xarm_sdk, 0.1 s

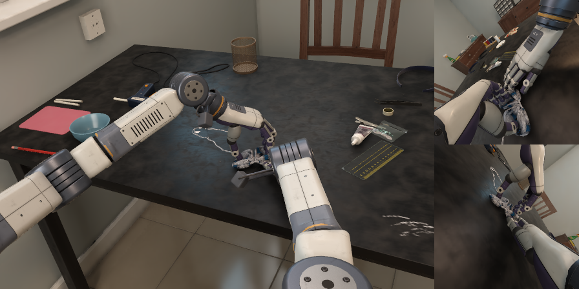R 720 168 726, 24 -3 -97, 61 78 12, 29, tips 55 104 75, 27 143 97, 4 153 102, -18 145 97, -39 121 87. L 729 295 771, 9 -6 -99, -82 56 -11, 52, tips 15 -13 124, 21 -80 125, 4 -80 125, -13 -81 121, -28 -83 109. Base. Camera 148 -318 1371, 51 65 -56, 74 -67 -11
right.set_servo_cartesian([720.2, 168.3, 726.2, 172.7, 11.8, 140.3])
right.set_gripper_position(259)
right.move_thumb(55.3, 103.9, 74.7)
right.move_index(26.6, 143.0, 96.5)
right.move_middle(4.1, 153.2, 102.1)
right.move_ring(-17.8, 144.5, 97.4)
right.move_little(-39.2, 121.4, 87.3)
left.set_servo_cartesian([729.2, 294.8, 770.6, -173.7, 0.2, -124.6])
left.set_gripper_position(461)
left.move_thumb(15.3, -13.3, 124.2)
left.move_index(21.2, -80.2, 125.4)
left.move_middle(4.3, -80.4, 125.1)
left.move_ring(-12.7, -81.1, 121.4)
left.move_little(-27.9, -83.2, 109.3)
base.move(0.0, 0.0, 0.0)

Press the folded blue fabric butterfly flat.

right.set_servo_cartesian([720.1, 168.3, 725.7, 172.9, 11.9, 140.4])
right.set_gripper_position(256)
right.move_thumb(55.4, 104.3, 75.0)
right.move_index(26.6, 143.0, 97.5)
right.move_middle(4.0, 153.2, 102.1)
right.move_ring(-17.8, 144.5, 97.3)
right.move_little(-39.5, 123.1, 84.8)
left.set_servo_cartesian([729.4, 294.7, 770.4, -173.7, 0.2, -124.7])
left.move_thumb(15.2, -13.2, 124.2)
left.move_index(21.2, -80.5, 125.5)
left.move_middle(4.3, -80.5, 125.1)
left.move_ring(-12.6, -80.7, 121.4)
left.move_little(-27.9, -83.4, 109.3)
base.move(0.1, -0.1, 0.0)
